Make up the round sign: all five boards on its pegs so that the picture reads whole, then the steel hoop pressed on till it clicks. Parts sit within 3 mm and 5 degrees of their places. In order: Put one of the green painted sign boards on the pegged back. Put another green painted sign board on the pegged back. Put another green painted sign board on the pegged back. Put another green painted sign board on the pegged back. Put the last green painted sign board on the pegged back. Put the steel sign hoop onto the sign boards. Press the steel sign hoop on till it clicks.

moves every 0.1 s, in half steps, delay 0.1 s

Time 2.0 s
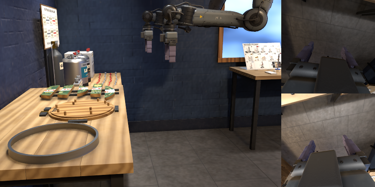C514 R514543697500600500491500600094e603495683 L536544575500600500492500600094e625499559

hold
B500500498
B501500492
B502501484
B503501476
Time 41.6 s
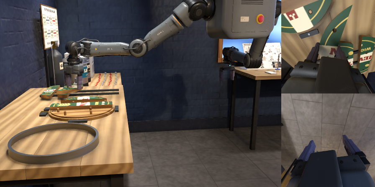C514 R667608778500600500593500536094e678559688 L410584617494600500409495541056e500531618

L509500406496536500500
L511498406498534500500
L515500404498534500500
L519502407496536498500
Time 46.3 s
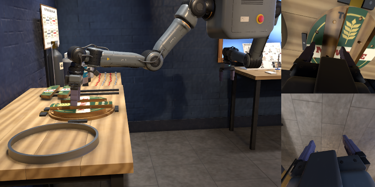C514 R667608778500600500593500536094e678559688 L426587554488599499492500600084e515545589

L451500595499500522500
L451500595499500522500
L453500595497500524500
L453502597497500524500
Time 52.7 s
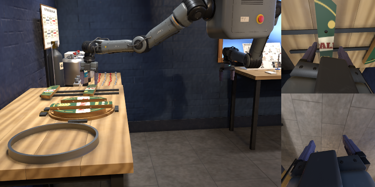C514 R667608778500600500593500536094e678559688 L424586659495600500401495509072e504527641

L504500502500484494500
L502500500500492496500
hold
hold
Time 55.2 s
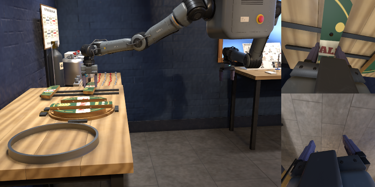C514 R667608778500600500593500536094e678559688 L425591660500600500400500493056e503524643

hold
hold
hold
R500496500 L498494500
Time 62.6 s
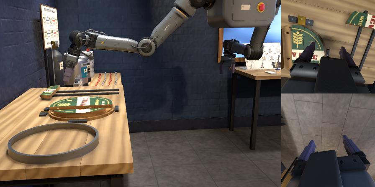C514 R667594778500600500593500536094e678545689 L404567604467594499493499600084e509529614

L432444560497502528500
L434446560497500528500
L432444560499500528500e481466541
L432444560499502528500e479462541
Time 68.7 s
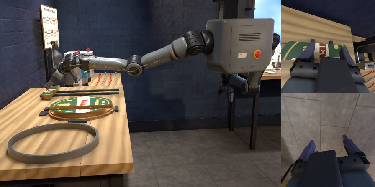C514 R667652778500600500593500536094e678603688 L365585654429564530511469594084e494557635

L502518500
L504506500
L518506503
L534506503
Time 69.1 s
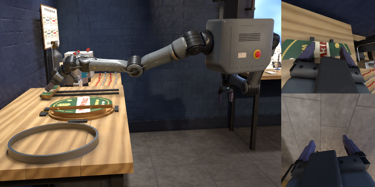C514 R666652778500600500593500536094e678603688 L366587655430564531512468594084e494558635

L542506505
L544504505
L544504505
L540502503
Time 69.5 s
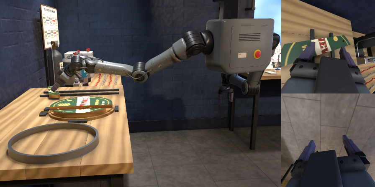C514 R667652778500600500593500536094e678603688 L375588655430564531512468594084e501567640

L536502505
L530498503
L516482502
L500468500498496500500
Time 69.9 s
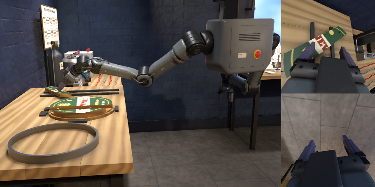C514 R667652778500600500593500536094e678603688 L382587656430564530511468594084e508574643

L486474498490488500500
L478492495484482500500
L478502493484480502500
L480506493484480504500
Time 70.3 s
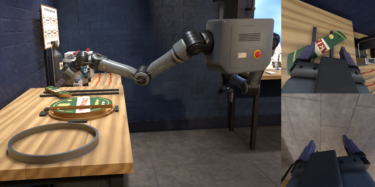C514 R667652778500600500593500536094e678603688 L379583655427566518502476597084e505573640

L480506495484480504500
L478504495484480504500
L478502493484480506500
L478502493484480506500
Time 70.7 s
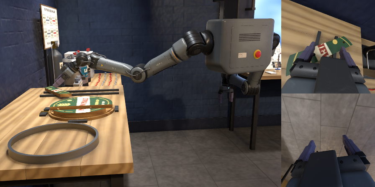C514 R667652778500600500593500536094e678603688 L374584654424565498487488598084e501568638

L482504495484480506500
L484502496486482508500
L486500498490488506500
L492500498494492504500
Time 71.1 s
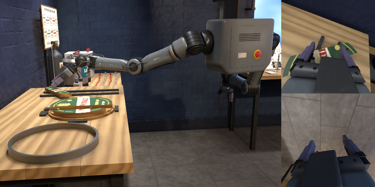C514 R667652778500600500593500536094e678603688 L370585653423560480473498596084e496558640

L496500498496496502500
hold
hold
L502498500
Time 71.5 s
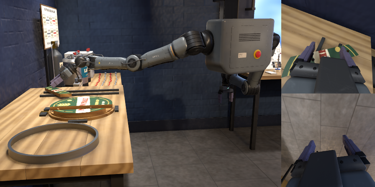C514 R667652778500600500593500536094e678603688 L369585653422559476471500596084e495553641

L504492502504504498500
L508486504508508496500
L514492504510514494500
L518500505514520492500
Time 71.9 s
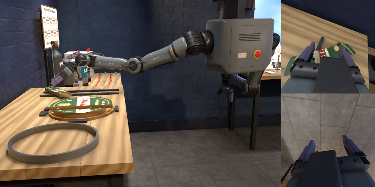C514 R667652778500600500593500536094e678603688 L370583653423561483475496597084e496557640

L520504505516522492500
L518502505516522494500
L518502507516522494500
L520502507518520495500
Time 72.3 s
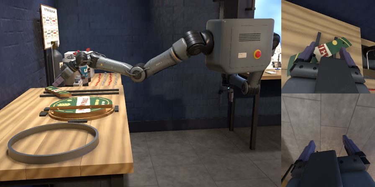C514 R667652778500600500593500536094e678603688 L375583654425566503491486599084e500567638

L520502507518520497500
L520502507516522498500
L520502507516520498500
L516506504514518498500
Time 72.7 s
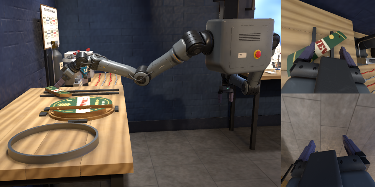C514 R667652778500600500593500536094e678603688 L379584656429566524507473596084e504572640

L510516502508512500500
L504524502504504500500
L502518500
L504506500
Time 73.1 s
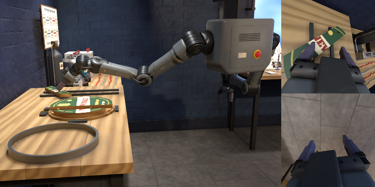C514 R667652778500600500593500536094e678603688 L381587656431564532513467594084e507573643

L520504503
L538502503
L548502505
L548502505
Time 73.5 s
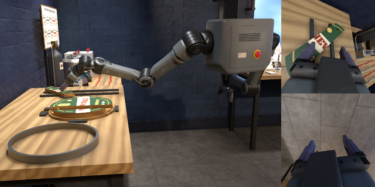C514 R667652778500600500593500536094e678603688 L387587656431564532513468594084e510577644

L548502505
L546502505
L548502505
L548502505
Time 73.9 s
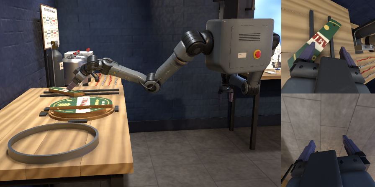C514 R667652778500600500593500536094e678603688 L397587658430564532513468594084e519584645

L546504505
L540500503
L522484501500498498500
L502468498498494496500
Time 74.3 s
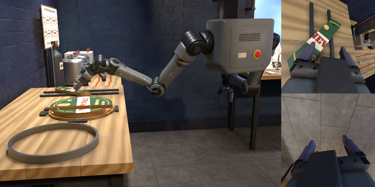C514 R667652778500600500593500536094e678603688 L407587658431565532513468594084e526590645

L488472494494486492500
L484490490492480490500
L486502488492476488500
L488506490490474488500
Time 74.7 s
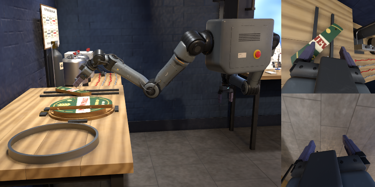C514 R666652778500600500593500536094e678603688 L405583657432570520499471596084e519590635

L486504490490474492500
L486504488490474494500
L486504488490474494500
L486504488490474494500
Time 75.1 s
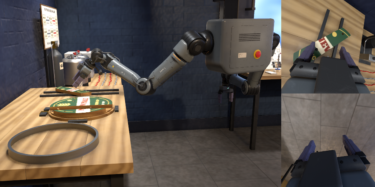C514 R667652778500600500593500536094e678603688 L402584654434575501478480595084e508584623

L488502490490474496500
L488502490490474498500e464454497
L488502490490474498500
L488502490488474500500
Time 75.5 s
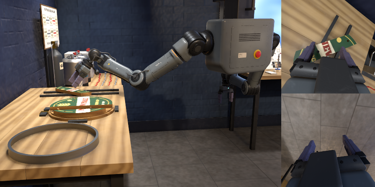C514 R667652778500600500593500536094e678603688 L399585652438576481458488590084e500575620

L486502488488476502500
L486500488488476502500
L488500490488474504500
L488500490488474506500
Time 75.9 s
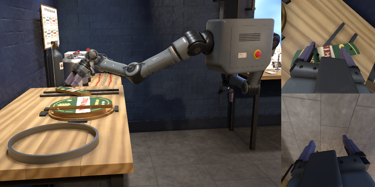C514 R667652778500600500593500536094e678603688 L396585649443573462441495580084e494565622

L488500490488476506500
L488500490488476506500
L488500492488478508500
L490498494488480510500
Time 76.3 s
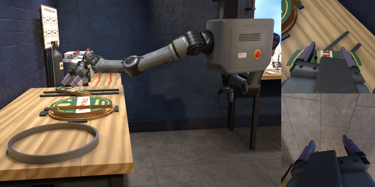C514 R667652778500600500593500536094e678603688 L393585646449566445426499568084e492557631

L492498494490484508500
L494498496494490504500
L498498498496496502500
L500500500
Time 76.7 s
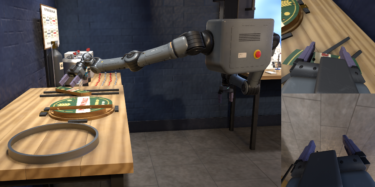C514 R667652778500600500593500536094e678603688 L392585645452559435419500559084e493551640

L500502500500500500500
hold
hold
hold
R500492500e500492500 L500492500e500492498
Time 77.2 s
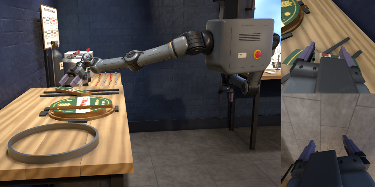C514 R667652778500600500593500536094e678603688 L392585645452559435419500559084e494550640

R500476500e500476500 L500476500e500478498
R500460500e500464500 L500460500e500464498
R498452502e498460500 L500450500e498458498
R500454500e498460500 L500454500e498458498
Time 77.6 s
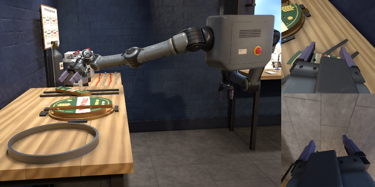C514 R667645778500600500593500536094e678598688 L392578645452559435419500559084e493546640

R500458500e500460500 L500458500e500460500
R500462498e500460500 L500462500e500462500
R500462500e500460500 L500462500e500460500
R500462500e500460500 L500462500e500460502
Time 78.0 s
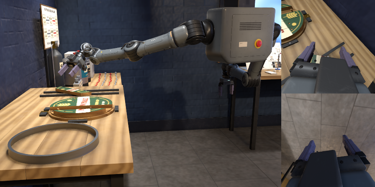C514 R667635778500600500593500536094e678589689 L392569645452559435419500559084e493537640

R500472500e502460500 L500470500e502464502
R500488500e502476500 Le502480502
hold
hold
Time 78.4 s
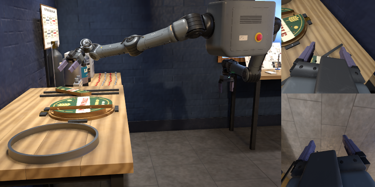C514 R667631778500600500593500536094e678582689 L392564645452559435419500559084e493529640

hold
hold
L502502502500504494488
L504508500500510484500
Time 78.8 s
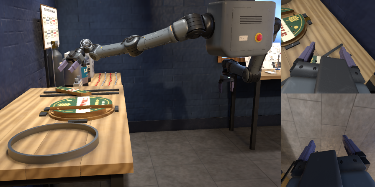C514 R667631778500600500593500536094e678582689 L392564645452559435420501560084e493530640

L506514500501514478500
L508514500501518472500
L510516500501522470500
L508516500503522472500
